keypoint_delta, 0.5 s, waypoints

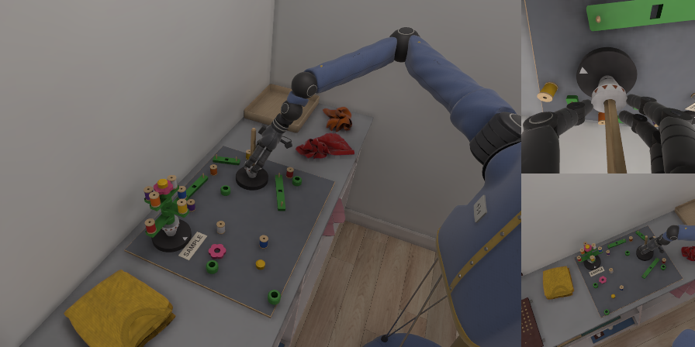R 5 889 1116, -50 86 -3, -11 -10 -99, 48, tips 0 -36 177, 15 39 178, -15 30 177. Base. Camera 987, 3 65 76, 100 -4 0

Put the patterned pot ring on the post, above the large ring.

R500501501500501504499500495t500497500i500503500m500502500 B500500500
